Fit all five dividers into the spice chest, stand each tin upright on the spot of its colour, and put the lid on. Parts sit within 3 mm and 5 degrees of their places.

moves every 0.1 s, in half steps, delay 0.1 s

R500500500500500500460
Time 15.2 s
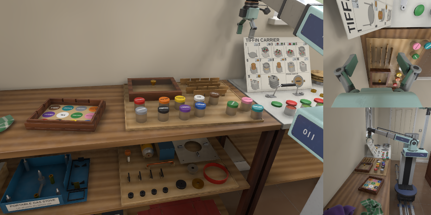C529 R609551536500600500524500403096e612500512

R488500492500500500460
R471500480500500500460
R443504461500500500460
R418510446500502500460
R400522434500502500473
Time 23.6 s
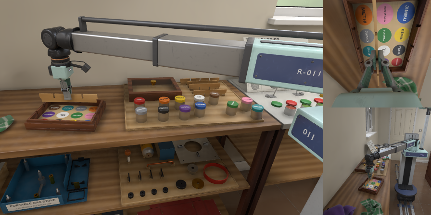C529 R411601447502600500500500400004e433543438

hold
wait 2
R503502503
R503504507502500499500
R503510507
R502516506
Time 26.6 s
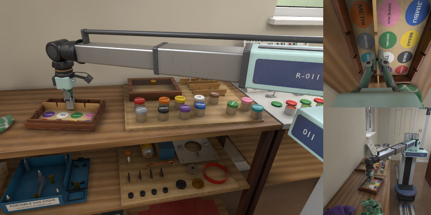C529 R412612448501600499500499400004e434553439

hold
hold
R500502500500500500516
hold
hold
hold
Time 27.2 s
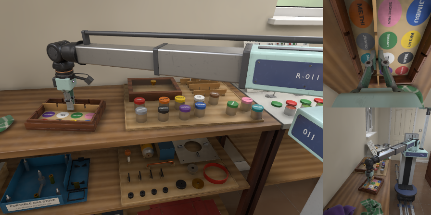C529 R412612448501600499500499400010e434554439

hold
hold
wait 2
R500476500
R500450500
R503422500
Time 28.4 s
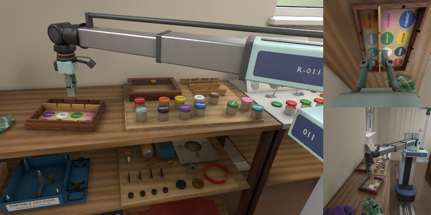C529 R418595452501600500501500400022e441537442

R624488574500496500500
R631498576
R633500578500496500500
R633502578500496500500
R633502578502494499500
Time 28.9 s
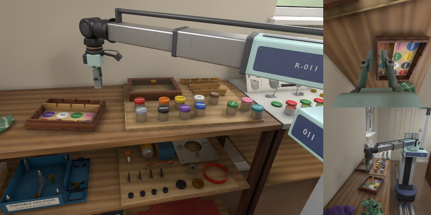C529 R443593467500600499504499400022e464536455

R633502578
R633502578502496499500
R633502578500496500500
R633502578500496500500
R633502578500496500500
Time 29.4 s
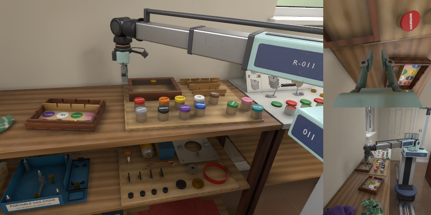C529 R466593481500600500507500400022e483536464

R633502578500496500500
R633502578500496500500
R633502578502496499500
R633502578502496499500
R633502578502496499500
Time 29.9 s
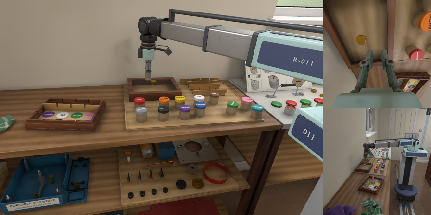C529 R491594496500600500509500400022e506537477

R633502578500496500500
R633502578500496500500
R633500578500496500500
R633500578500496500500
R633500578502494499500
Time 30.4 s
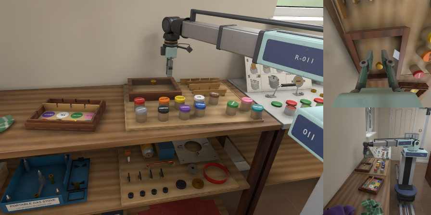C529 R519594513500600500512500401022e534537492

R633502578
R633502578502496499500
R634502580500496500500
R631502579500496500500
R628502576500496500500
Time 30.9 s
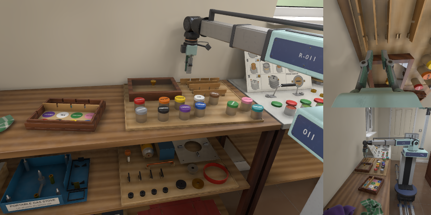C529 R542594527500600500515500401022e551537503

R619504571
R598510557502496499500
R571514543
R543520524
R520522512
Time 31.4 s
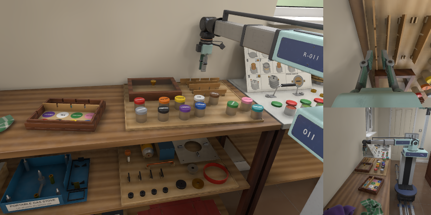C529 R563596539500600500518500402022e571539515

R508518504
hold
hold
R500502500
hold
hold
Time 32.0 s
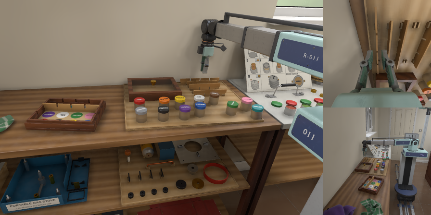C529 R564599540500600500518500402022e572541516

R489520499
R480540498497502500500
R476558496
R479564496
R486562499500500500500
R492558499
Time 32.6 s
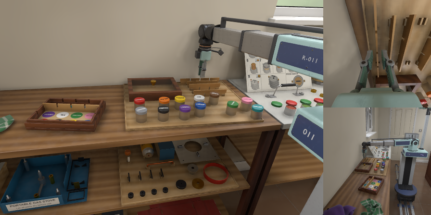C529 R561607539500600499517499401022e569549516

R497542500
hold
hold
hold
hold
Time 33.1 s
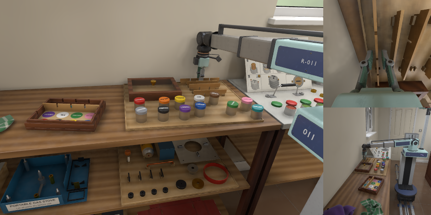C529 R560614539500600500517500401022e569554516

R500500500500500500478
hold
hold
hold
hold
hold
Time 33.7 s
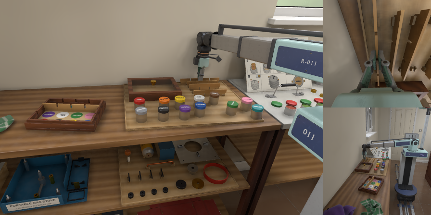C529 R560614539500600500517500401004e569554516

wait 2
R500476500
R500450500
R500420500
R495406497
R476404483
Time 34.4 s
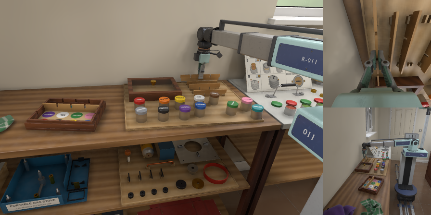C529 R560604539500600500517500401004e569546516

R450416466500502500500
R418440443500504500500
R395464428
R381484416500504500500
R374494411500504500500
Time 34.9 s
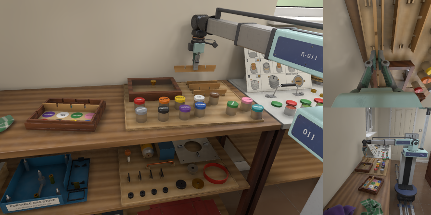C529 R545592529500600500515500401004e556536506

R372498408500504500500
R370500409500504500500
R370500409498504501500
R370500409498504501500
R370500409498504501500
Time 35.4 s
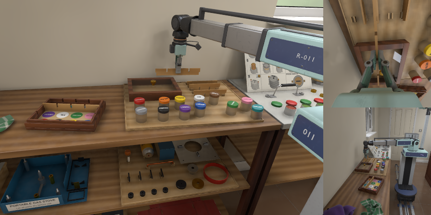C529 R521592511501600500512500401004e534535491

R370500409500504500500
R370500409500504500500
R370500409500504500500
R371500407498504501500
R371500407498504501500
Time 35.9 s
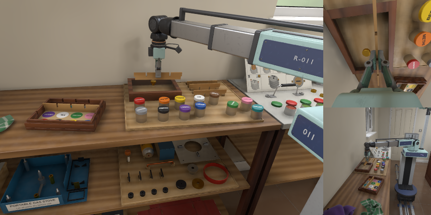C529 R496592494501600500510500400004e512535476

R371500407498504501500
R370500409500504500500
R370500409500504500500
R370500409500504500500
R370500409500504500500
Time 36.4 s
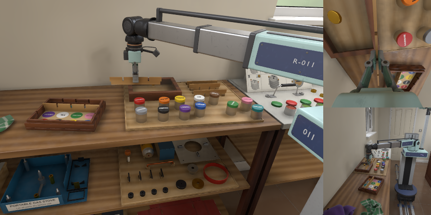C529 R471592476501600500507500400004e490535461

R370500409500504500500
R370500409500504500500
R372500408498504501500
R372500408498504501500
R372500408498504501500
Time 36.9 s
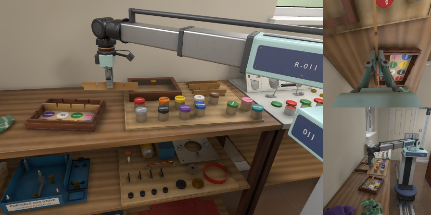C529 R446592459501600500504500400004e467535446

R370500409500504500500
R370500409500504500500
R374502411500504500500
R381506416500504500500
R401518428500504500500
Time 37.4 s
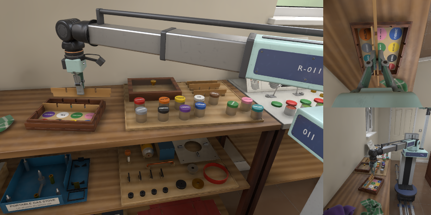C529 R421593441502600500502500400004e443536432

R423532446
R452538467
R476538483
R492532493
R497526497
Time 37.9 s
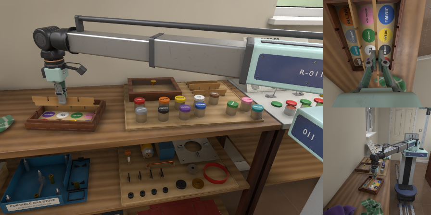C529 R411599434502600500500500400004e434541426

R500518500
hold
hold
R500502500
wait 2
R500508500502502499500
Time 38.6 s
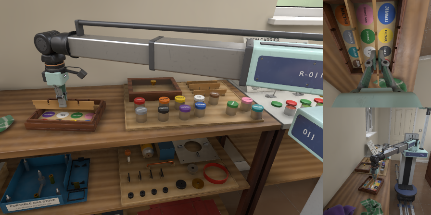C529 R411601434502600500500500400004e434543426

R502516499504502499500
R502526499
R502534499
R501532502
R501530502
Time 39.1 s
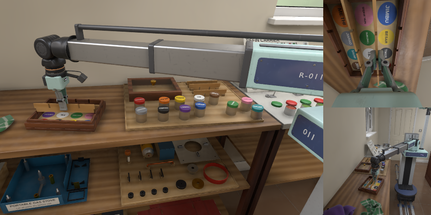C529 R411606434502600502499502400004e434548424

R500522500
R500518500
hold
hold
hold
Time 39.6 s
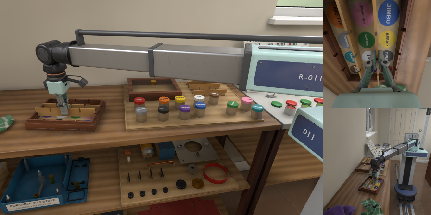C529 R411609434502600502499502400004e434551425

hold
hold
R497500500
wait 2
R499504498
R500508500
R500512500497500503500
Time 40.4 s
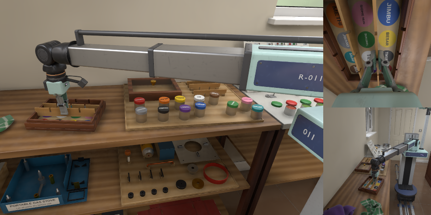C529 R411610434502600502499502400004e433551424

R501512502494498505500
R501514502
R503516500
hold
hold
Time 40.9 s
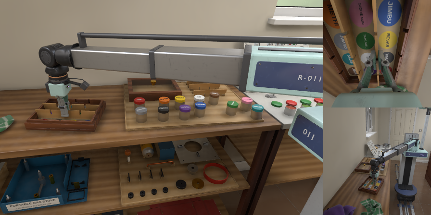C529 R411612434500600499500499400004e435553426

hold
R500502500
hold
hold
hold
R500502500500500500516
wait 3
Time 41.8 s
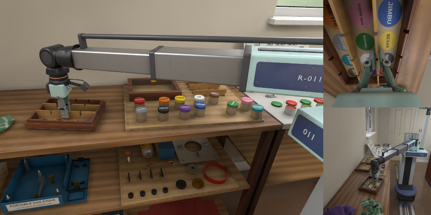C529 R411613434500600499500499400022e435554426

hold
hold
R500476500
R500452500
R501424502
R507410502500498500500
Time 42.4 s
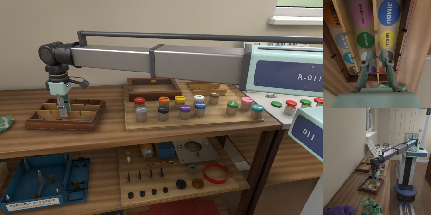C529 R411607434499600499500499400022e435549426

R531412513
R559422525500496500500
R593446538
R616470548500496500500
R632488552
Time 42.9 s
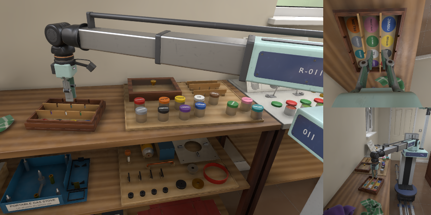C529 R423594439499600499502499400022e446537430

R638498556500496500500
R642500558502496499500
R642502558502496499500
R642502558500496497500
R642502558499496498500
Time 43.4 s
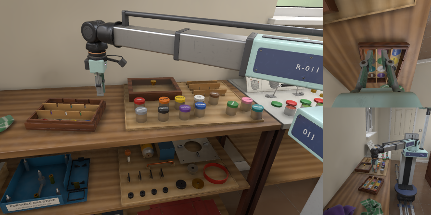C529 R450593450500600499505499400022e472536438

R641502556499496498500
R641502556500496500500
R641502556502496499500
R640500559502496499500
R640500559502496499500
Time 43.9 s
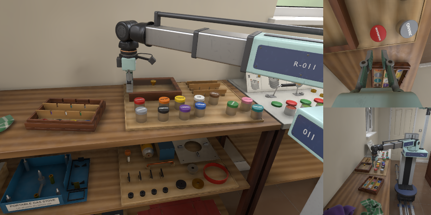C529 R474594460500600499507499400022e492537445

R641500556500496500500
R641502556500496500500
R641502556500496500500
R642502558502496499500
R642502558502496499500
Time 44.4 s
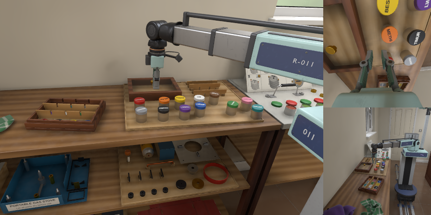C529 R501594471499600499510499401022e517537454

R641502556502496499500
R641502556502496499500
R641502556502496499500
R641502556500496500500
R641502556500496500500
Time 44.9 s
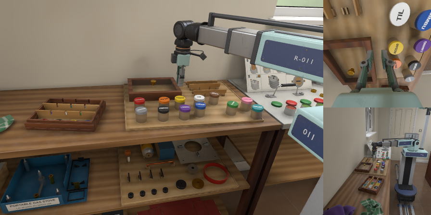C529 R531594484500600500513500401022e546537464

R641500556499496498500
R642500558500496497500
R641500556500496497500
R635502556502496499500
R626504550502496499500
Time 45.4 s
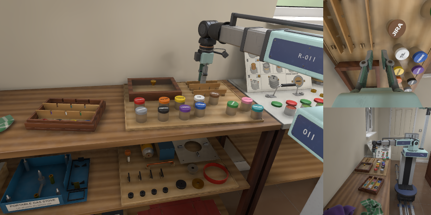C529 R556594494500600499515499401022e565537471

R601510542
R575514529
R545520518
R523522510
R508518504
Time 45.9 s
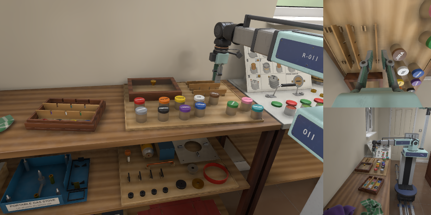C529 R573597500500600500517500401022e582540477

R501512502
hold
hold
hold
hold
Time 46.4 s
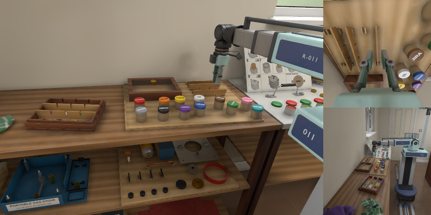C529 R573599501500600500517500401022e582541477

hold
R490512498
R479526496
R469540494500498500500
R465546495
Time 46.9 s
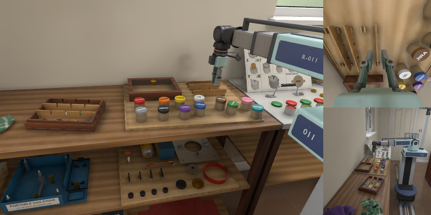C529 R571601500500600500517500401022e581542477

R472550494
R482552497
R490550498
R494544499
R497530500
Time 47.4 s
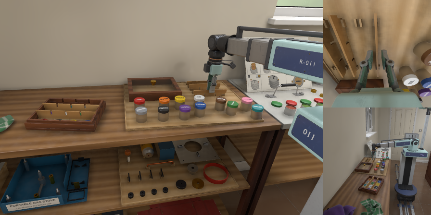C529 R567611499500600500518500402022e576551477

R500516500
hold
hold
hold
R500500500498500501478
hold
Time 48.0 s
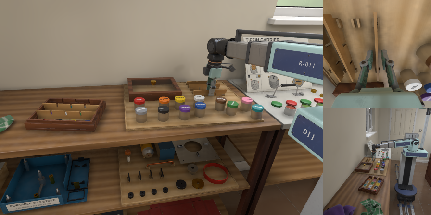C529 R567613500500600500518500402022e576553477

hold
hold
hold
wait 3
R500476500
R500452500
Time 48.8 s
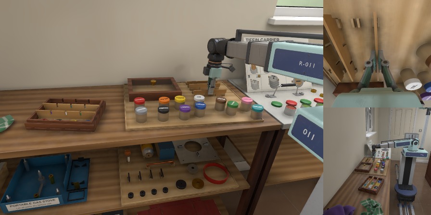C529 R567613500500600499518499402004e577553477

R499422498
R495408497500498500500
R472406491500490500500
R444416481500482500500
R408440469500474500500
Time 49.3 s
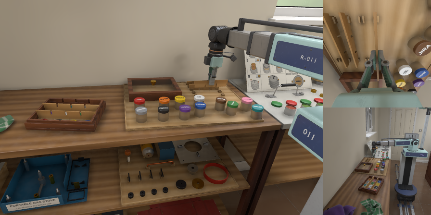C529 R564597498500600499521500402004e574539476

R383464461500470500500
R367482453500468500500
R357494451501466502500
R353498449501466502500
R352500447501466502500
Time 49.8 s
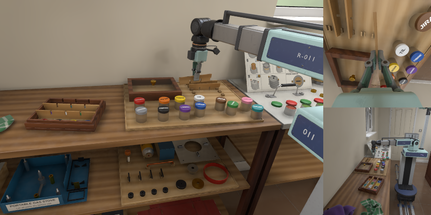C529 R539592490500600500542500409004e553535469

R352500447500466500500
R352500447500466500500
R352500447500466500500
R353500449498466501500
R353500449498466501500
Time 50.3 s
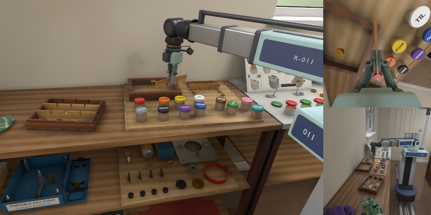C529 R511592480501600501561500421004e527535461

R353500449498466501500
R350500449501466502500
R350500449501466502500
R352500447501466502500
R352500447500466500500
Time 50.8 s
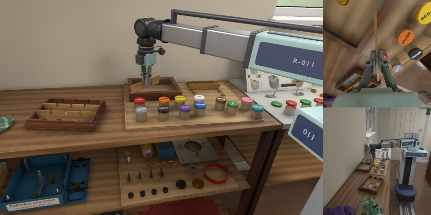C529 R485592471500600501576500435004e507535455

R352500447500466500500
R353500449500466500500
R353500449500466500500
R353500449498466501500
R352500447498466501500
